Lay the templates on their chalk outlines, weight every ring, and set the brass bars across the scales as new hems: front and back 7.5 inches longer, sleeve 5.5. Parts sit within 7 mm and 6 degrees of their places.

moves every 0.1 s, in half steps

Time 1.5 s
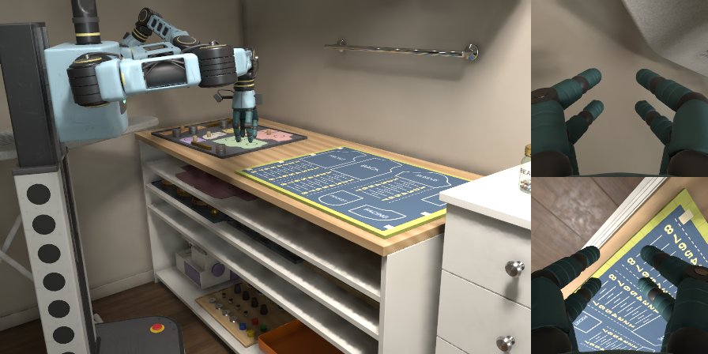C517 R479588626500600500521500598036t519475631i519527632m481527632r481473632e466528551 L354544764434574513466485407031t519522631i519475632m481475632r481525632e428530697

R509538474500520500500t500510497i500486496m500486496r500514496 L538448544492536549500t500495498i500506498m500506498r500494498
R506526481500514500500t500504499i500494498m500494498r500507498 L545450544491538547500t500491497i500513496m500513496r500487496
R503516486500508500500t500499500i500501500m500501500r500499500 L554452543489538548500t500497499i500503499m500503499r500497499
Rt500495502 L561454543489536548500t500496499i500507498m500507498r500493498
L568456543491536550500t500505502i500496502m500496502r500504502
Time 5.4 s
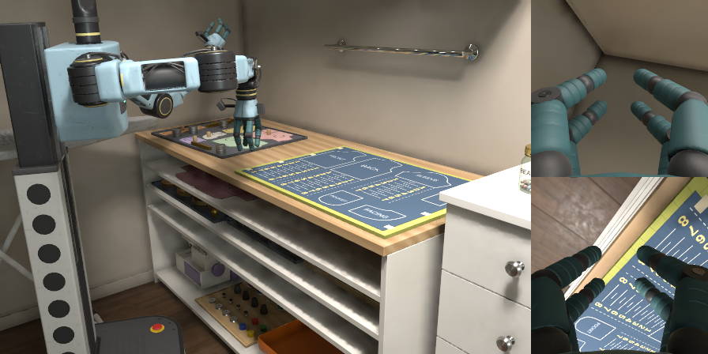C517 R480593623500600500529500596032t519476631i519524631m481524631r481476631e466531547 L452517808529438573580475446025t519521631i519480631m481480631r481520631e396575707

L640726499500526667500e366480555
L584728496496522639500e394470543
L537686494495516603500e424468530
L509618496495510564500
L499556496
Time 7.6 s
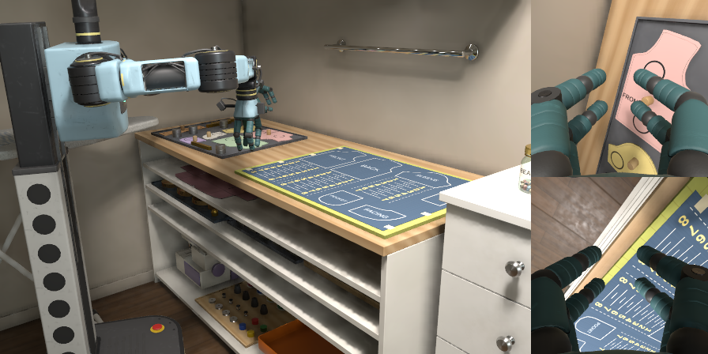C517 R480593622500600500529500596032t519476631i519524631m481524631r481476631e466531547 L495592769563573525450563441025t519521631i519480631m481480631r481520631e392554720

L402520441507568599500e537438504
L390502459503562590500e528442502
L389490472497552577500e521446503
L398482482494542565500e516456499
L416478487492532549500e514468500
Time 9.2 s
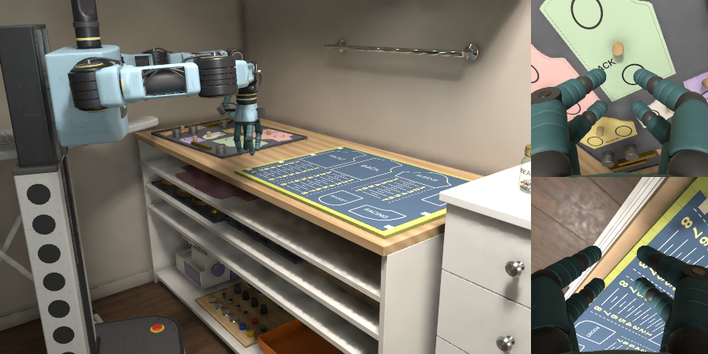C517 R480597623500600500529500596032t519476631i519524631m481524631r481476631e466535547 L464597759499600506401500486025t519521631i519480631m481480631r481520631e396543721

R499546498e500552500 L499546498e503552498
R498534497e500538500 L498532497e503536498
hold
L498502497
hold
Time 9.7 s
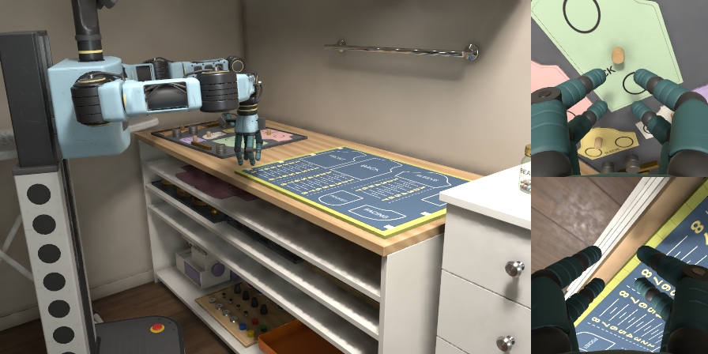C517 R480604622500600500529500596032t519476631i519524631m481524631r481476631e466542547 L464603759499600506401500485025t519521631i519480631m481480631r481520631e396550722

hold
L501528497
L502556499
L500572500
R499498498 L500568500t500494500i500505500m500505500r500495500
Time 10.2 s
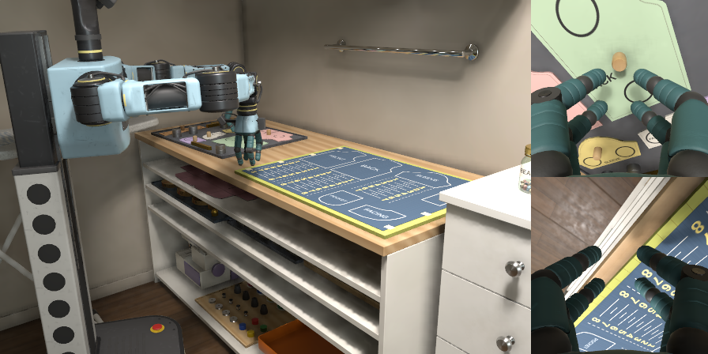C517 R480604622500600500529500596032t519476631i519524631m481524631r481476631e466542547 L465611759498600506401499485025t519521631i519480631m481480631r481520631e397552721

L497550499
L499532498t500494500i500505500m500505500r500495500
L498516497t500494500i500505500m500505500r500495500
Lt500499500i500501500m500505500r500495500
Lm500505500r500495500
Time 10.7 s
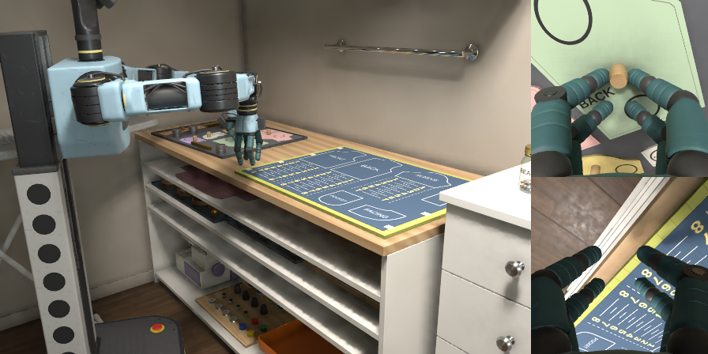C517 R480604622500600500529500596032t519476631i519524631m481524631r481476631e466542547 L465619759499600506401500485014t519514632i519483632m481486631r481513631e398555720

Lt500495498i500506498m500504499r500497499
Lt500489496i500514494m500510495r500490495
L499496498t500485493i500521490m500516491r500484491
R499496498 L499490498t500485493i500523489m500516491r500484491
R498490497500498500500 L498480497
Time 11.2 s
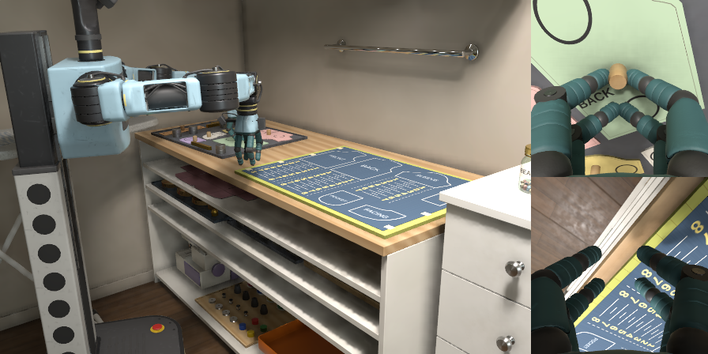C517 R480604623500600500529500596032t519476631i519524631m481524631r481476631e466542547 L465619760499600506401500486012t519512631i519484631m481494628r481506628e398555720

R498482497500494500500 L498462497t500486494i500523490m500512494r500488494
R498474497500490500500 L499446496501498497500
R498466497502486499500 L503436486501492497500
R498462497502486499500 L506434474500484500500
R499462496500484500500 L518452452500472500500
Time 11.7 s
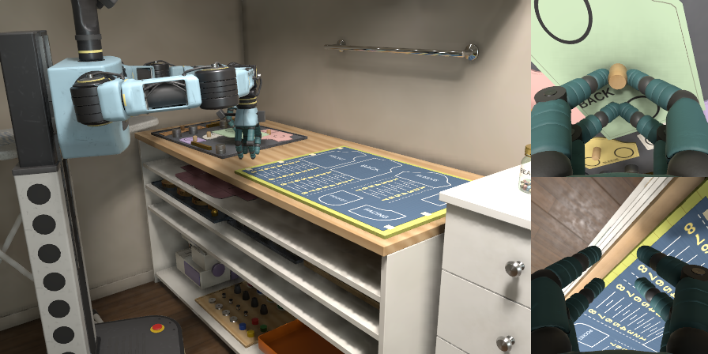C517 R480598622500600500522500598032t519476631i519524631m481524631r481476631e466540547 L465608758500600506402501481012t519512631i519484631m481494628r481506628e396552721

R501462497500486500500 L529474429500458500500
R501460497500484500500 L537490409500446500500
R499460498500484500500 L540496400498438501500e528498488
R498460497500484500500 L543496396498436501500e535502483
R498460497500486500500 L543496393500434500500e538502481
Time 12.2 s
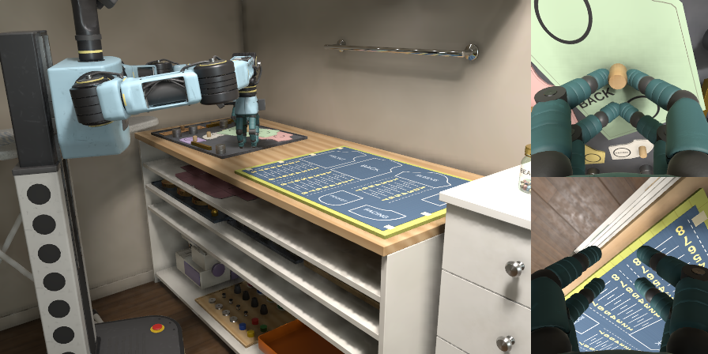C517 R480589622500600500510500599032t519476631i519524631m481524631r481476631e466537547 L473605740497600505416500445012t519512631i519484631m481494628r481506628e400551720

R499462496500486500500 L543496393499434498500
R499462496500486500500 L541496394499434498500
R499462498500484500500 L543496396499434498500
R498460497500484500500 L543496396500434500500
R498462497500484500500 L544496395500434500500
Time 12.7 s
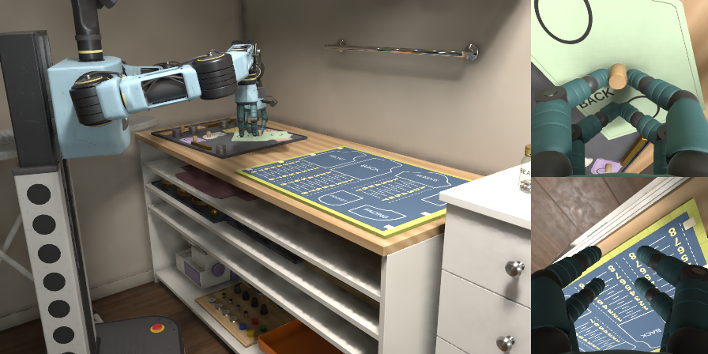C517 R480581622500600500499500600032t519476631i519524631m481524631r481476631e465533547 L483604717495600503453500412012t519512631i519484631m481494628r481506628e409553714

R498462497500486500500e495478503 L543496393500434500500
R499460498500486500500 L543496393499434498500
R499460498500486500500 L541496397499436498500e552500455
R498462497500486500500 L539496401499438498500
R499468496500486500500 L536496410500444500500
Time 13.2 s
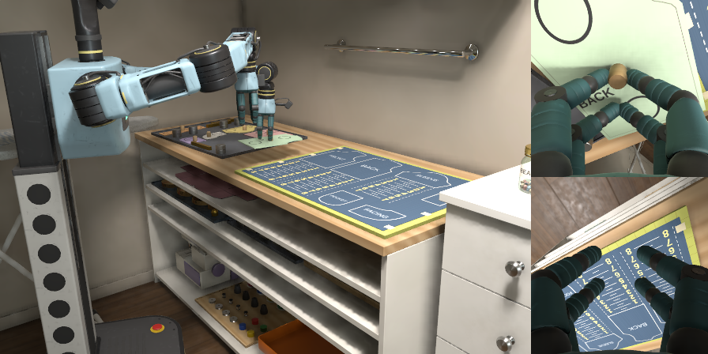C517 R480573622500600500488500599032t519476631i519524631m481524631r481476631e464529548 L493604694494600500500500400012t519512631i519484631m481494628r481506628e420554705

R499474496500490500500 L526496429500456500500
R498482497500494500500 L518498452500470500500
L509498474499484498500
R497496499 L502498489
hold
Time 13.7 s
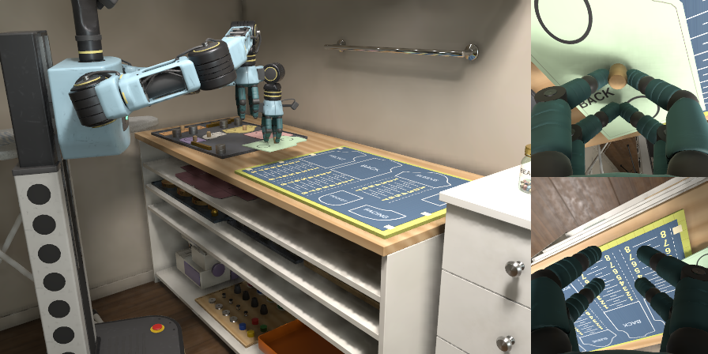C517 R480569622500600500483500599032t519476631i519524631m481524631r481476631e464528548 L497604684494600498522500403012t519512631i519484631m481494628r481506628e425554700

hold
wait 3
L498498501
L498498501502500499500
hold
hold
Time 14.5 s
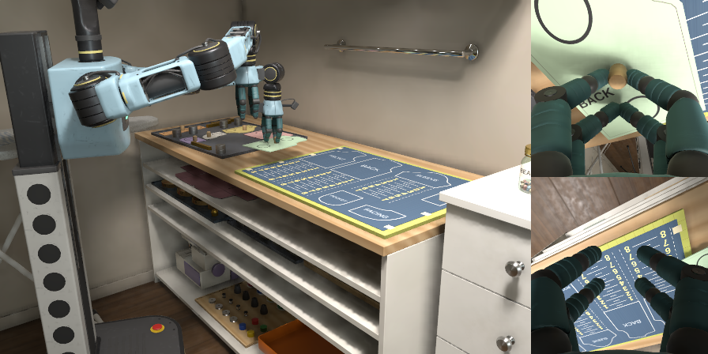C517 R480569622500600500483500599032t519476631i519524631m481524631r481476631e464528548 L497604684495600499522500402012t519512631i519484631m481494628r481506628e425554700

hold
B502499499
B508496497
Lt500487495i500524489 B518492494
B528488491
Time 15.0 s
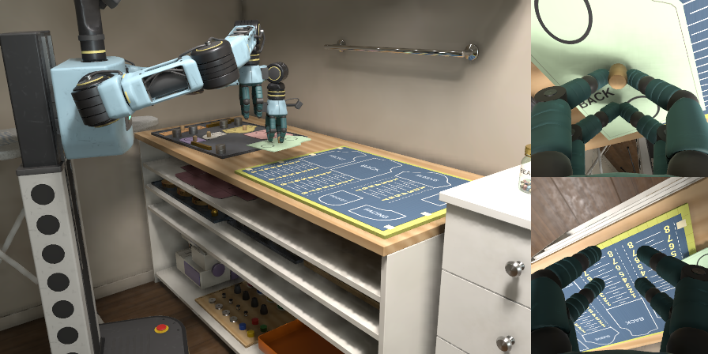C517 R485569620500600500484500599032t519476631i519524631m481524631r481476631e467528547 L503604682495600499521500402012t519513631i519484631m481494628r481506628e429554698

B536484488
B543480485
R498498497 B548478484
B551477483
B552476482
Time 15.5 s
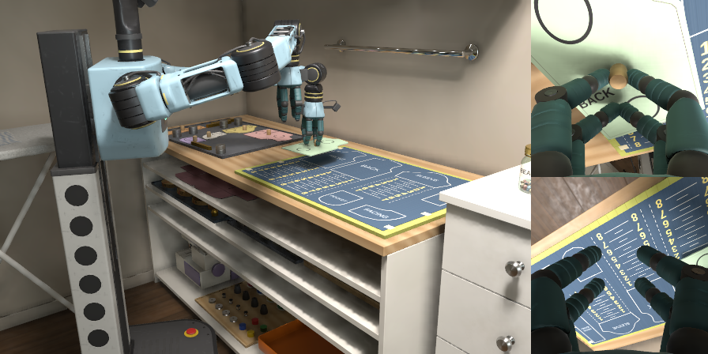C517 R513569607500600500490500599032t519476631i519524631m481524631r481476631e489528536 L534604668495600499515500401012t519513631i519485631m481494628r481506628e459554690

B552476482
L498498497 B550477483
B546479484
B540481486
B533485489
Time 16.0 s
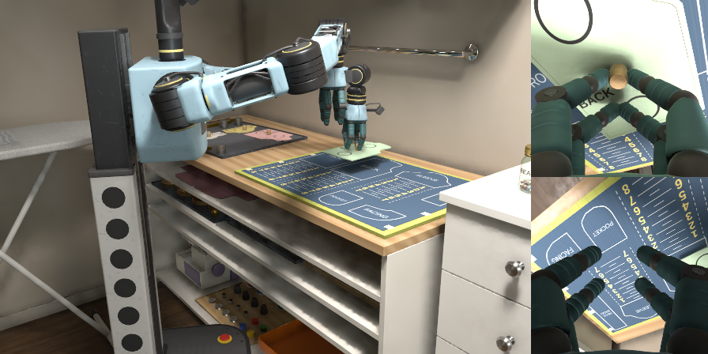C517 R539569592500600500496500600032t519476631i519524631m481524631r481476631e512528522 L564604652494600500510500400012t519513631i519485631m481494628r481506628e491554678

B525489492
B515493494
B506497497
hold
hold
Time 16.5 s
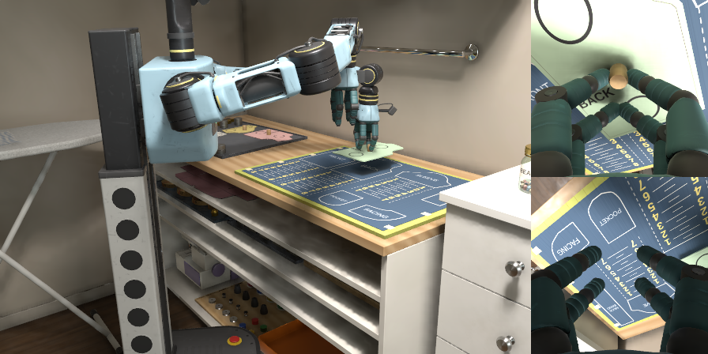C517 R544569589500600500497500600032t519476631i519524631m481524631r481476631e518528518 L570604649495600500508500400012t519513631i519485631m481494628r481506628e501554674

hold
hold
hold
hold
hold
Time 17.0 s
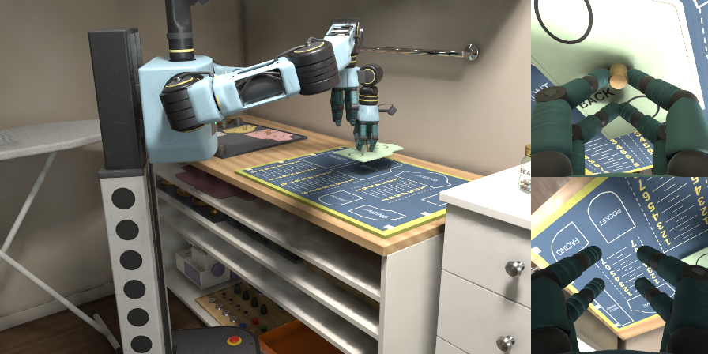C517 R545569589500600500497500600032t519476631i519524631m481524631r481476631e518528518 L570604649494600500508500400012t519513631i519485631m481494628r481506628e501554674

hold
hold
L499502498
L495522496
L494544495500498500500
L491560494
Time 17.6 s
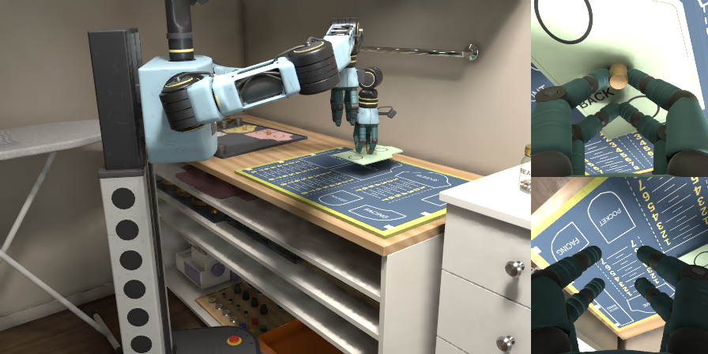C517 R545569589500600500497500600032t519476631i519524631m481524631r481476631e518528518 L570608648494600500509500400012t519513631i519485631m481494628r481506628e500556674

L492560496
L493546497
L497532499t500490496i500518492m500509496r500491496
L499516498t500496499i500506498m500503499r500497499
Lt500501500i500499500m500499500r500501500
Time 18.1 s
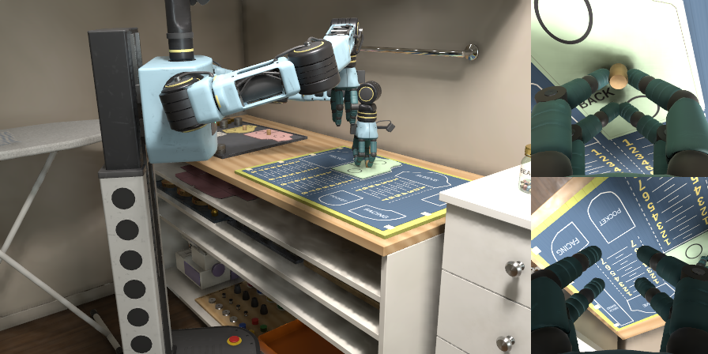C517 R545569589500600500497500600032t519476631i519524631m481524631r481476631e518528518 L569617648494600499509500400012t519513631i519484631m481494628r481506628e500560673

Lt500503500i500497500m500497500r500503500
Lt500505500i500495500m500495500r500505500
L497500499t500507499i500494499m500491501r500509501
Lt500505500i500496500m500490502r500510502
Li500499500m500491502r500509502
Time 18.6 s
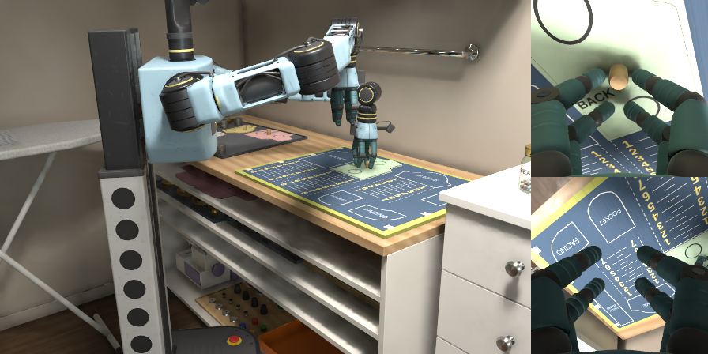C517 R545569589500600500497500600032t519476631i519524631m481524631r481476631e518528518 L569618648494600499509500400026t519520631i519478631m481486629r481514629e500561673

Li500501500r500506502
hold
Lm500498501r500502501
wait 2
R497506499500502500500 L496492498
R498516501500506500500 L496484498
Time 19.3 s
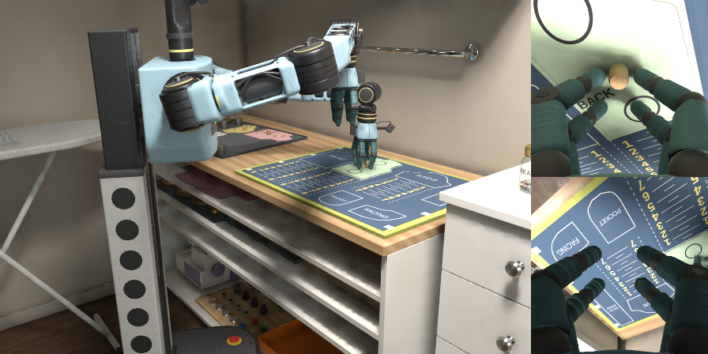C517 R545569589500600500497500600032t519476631i519524631m481524631r481476631e518528518 L569618648494600500509500400026t519521631i519479631m481480631r481520631e500561674

R498534504500514500500 L497466499
R497550507500520500500 L498450501
R497562509500526500500 L492440510500506500500
R497570509500528500500 L484440526500512500500
R497572509502528499500 L467458559500524500500
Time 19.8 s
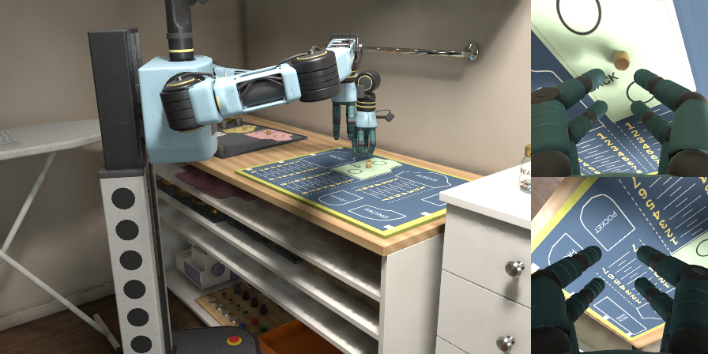C517 R545580591499600500512500599032t519476631i519524631m481524631r481476631e519533519 L568608650495600500506500400026t519521631i519479631m481480631r481520631e499557676

R496574512502528499500 L454476585500536500500e452488564
R496574512502530499500 L442490610500544500500e438486576
R496572512500530500500 L435496622500550500500
R497570509500528500500e503524515 L432498627500552500500
R498564508500526500500 L432498627500554500500
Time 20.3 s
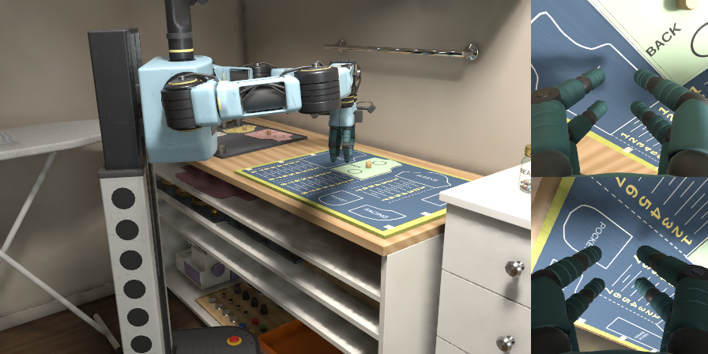C517 R544597594499600500534500594032t519476631i519524631m481524631r481476631e520540521 L557605673496600501474500403026t519521631i519479631m481480631r481520631e485554692

R499548506502520499500 L432496627500554500500
R497532502502514499500 L432496627500554500500
R497516499 L432496627500554500500
L433496628503552501500
L433496628503552501500
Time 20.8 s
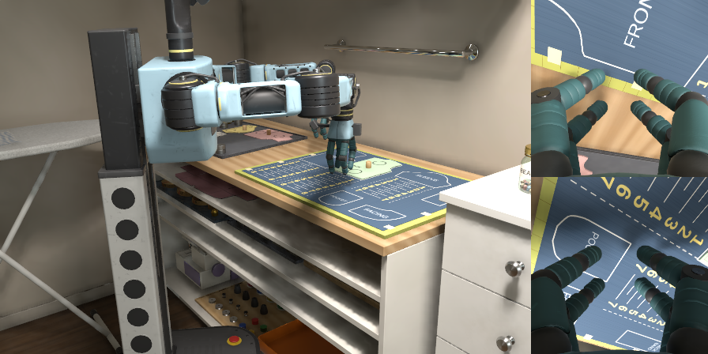C517 R544604595500600500543500590032t519476631i519524631m481524631r481476631e520542522 L542605702497600502438500422026t519521631i519479631m481480631r481520631e467552703

R499500498 L433496628503554501500
L430496628503554501500
L432496627503554501500
L432496627503554501500
L433496626503554501500
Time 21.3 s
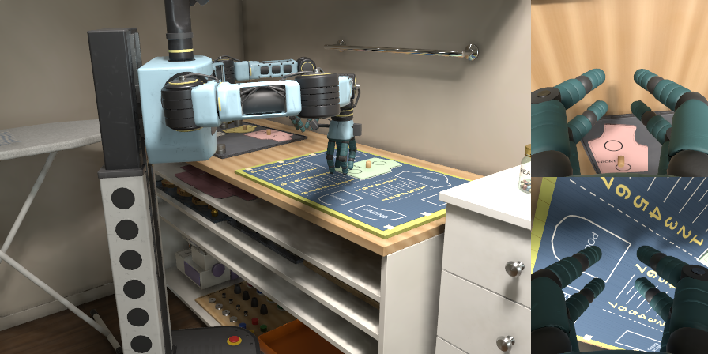C517 R544604595500600500543500590032t519476631i519524631m481524631r481476631e520543522 L528604730499600504412501452026t519521631i519479631m481480631r481520631e454549707

L434496620504550502500
L441496608504546502500
L454498585504536502500
L468498556503526501500
L483498528
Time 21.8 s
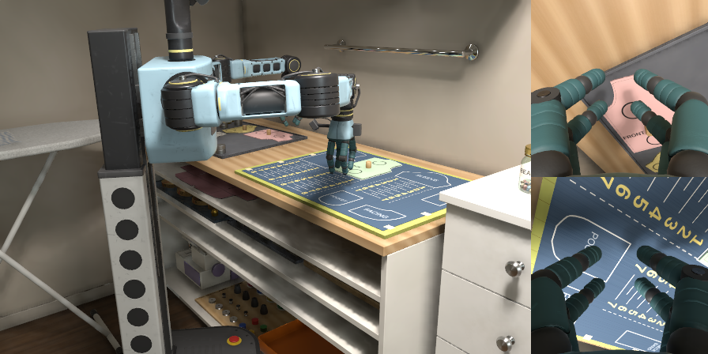C517 R544604595500600500543500590032t519476631i519524631m481524631r481476631e520543522 L516604753500600506402501482026t519521631i519479631m481480631r481520631e452548707

hold
hold
hold
hold
hold
L499498496
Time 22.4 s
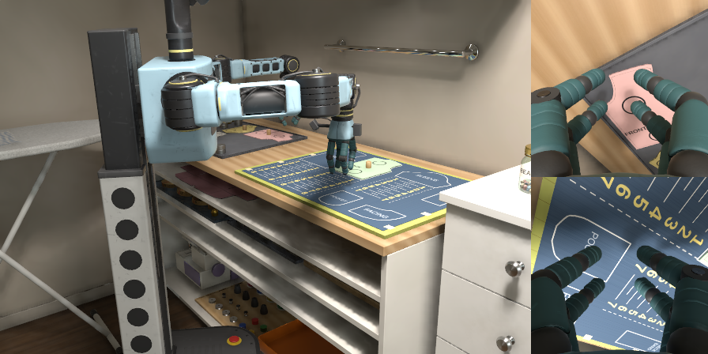C517 R544604595500600500543500590032t519476631i519524631m481524631r481476631e520543522 L516604754500600506401501485026t519521631i519479631m481480631r481520631e452548707

hold
hold
hold
B499501500
B496507500
B489520500
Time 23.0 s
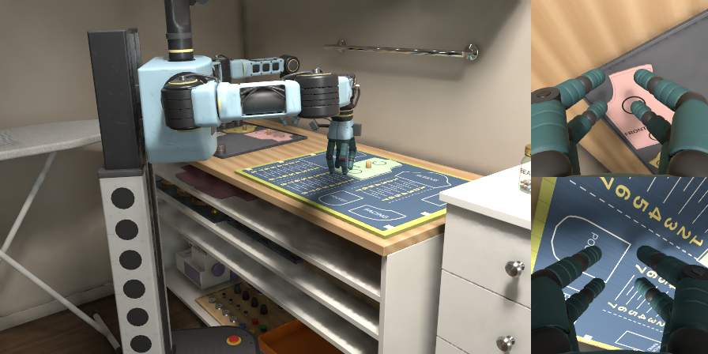C517 R544604595500600501543500590032t519476631i519524631m481524631r481476631e520543523 L515604754500600506401501485026t519521631i519479631m481480631r481520631e451548708

B481534499
B474544499
B471549499
B471549500
B474544500
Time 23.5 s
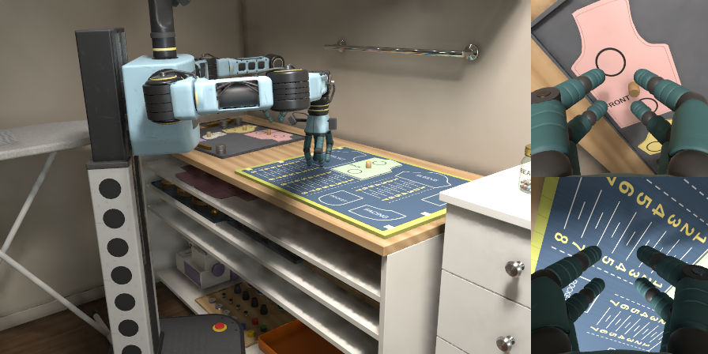C517 R529604617500600500543500590032t519476631i519524631m481524631r481476631e505542544 L501604776500600506401501485026t519521631i519479631m481480631r481520631e437548729

B479534500
B487522499
hold
hold
hold
